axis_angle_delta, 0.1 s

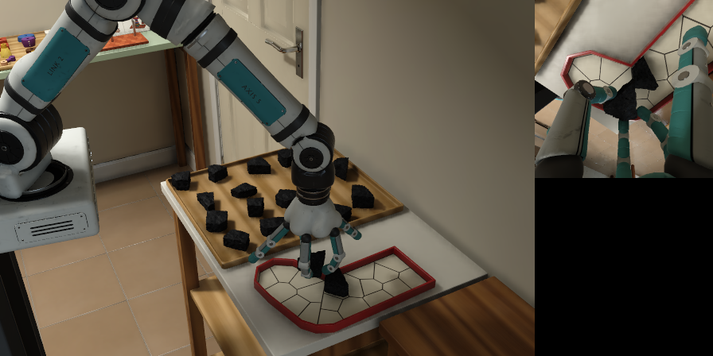R 546 -221 89, 1 0 -100, 1 -100 0, 44, tips 0 -31 146, 108 -36 134, 17 24 147, -18 24 146, -109 -36 133. Base. Camera 217 -1089 849, 23 82 -52, 96 -29 -3

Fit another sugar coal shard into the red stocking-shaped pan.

position: -0.1 0.0 -0.3; gripper: 2.9; thumb: 0.0 0.2 0.0; index: 0.0 0.0 0.0; middle: -0.1 -0.2 -0.1; ring: 0.1 0.0 0.0; little: 0.0 0.0 0.0
base: 0.0 0.0 0.0
